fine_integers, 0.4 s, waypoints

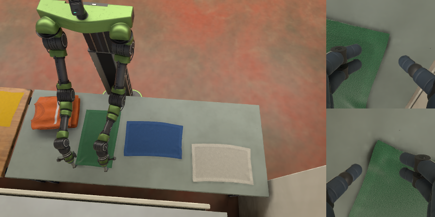R 742 -120 878, 4 0 -100, -89 -46 -4, 51, tips 0 -35 146, 12 34 147, -12 33 147. L 742 125 878, 4 0 -100, 98 18 4, 50, tips 0 34 145, 12 -33 146, -12 -33 146. Base. Camera 1009 542 2599, -40 -2 -91, -9 100 2
74185,-12023,87792,-26629,16257,-585,5092,0,-3455,14576,1151,3365,14672,-1152,3328,14695,74171,12531,87792,19885,23885,412,4995,0,3364,14539,1151,-3343,14622,-1151,-3339,14646,0,0,0

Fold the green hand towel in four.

73488,-11252,84200,-27049,15887,-25,3861,0,-2686,14484,1151,2764,14675,-1152,2636,14626,73092,11461,84203,21061,23282,19,3732,0,2871,14553,1152,-2919,14642,-1152,-2822,14666,-4,4,0
